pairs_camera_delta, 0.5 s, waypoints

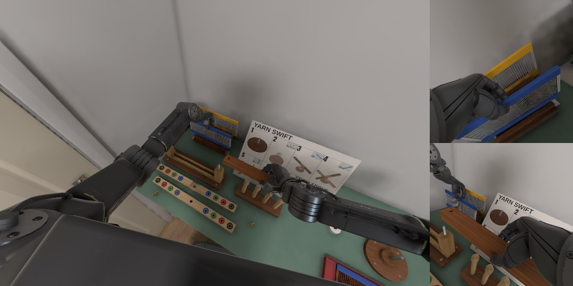R 176 121 586, -36 36 86, 35 -80 49, 29, tips 12 18 105, 17 61 105, 3 58 105, -11 56 103, -23 57 92. L -26 -81 827, 15 64 75, -49 71 -51, 4, tips 12 -30 104, 20 -47 105, 5 -48 105, -8 -35 47, -18 -35 43. Base. Head 12 54. Camera 783, 0 -59 -81

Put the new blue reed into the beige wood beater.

R: position x=+0 y=+0 z=-1 grip=-15 thumb thumb_x=+1 thumb_y=+22 thumb_z=-7 index index_x=+0 index_y=-12 index_z=-3 middle middle_x=+0 middle_y=-8 middle_z=-3 ring ring_x=+1 ring_y=-4 ring_z=-1 little little_x=+0 little_y=+0 little_z=+0 | L: position x=-60 y=+88 z=-58 rotation rx=+1.0 ry=+0.0 rz=-0.9 grip=-4 thumb thumb_x=+2 thumb_y=-14 thumb_z=-5 index index_x=-2 index_y=+8 index_z=-3 middle middle_x=+0 middle_y=+6 middle_z=-3 ring ring_x=-1 ring_y=-1 ring_z=+0 little little_x=+0 little_y=+1 little_z=+1 | base forward=+0 left=+0 turn_left=+0.0
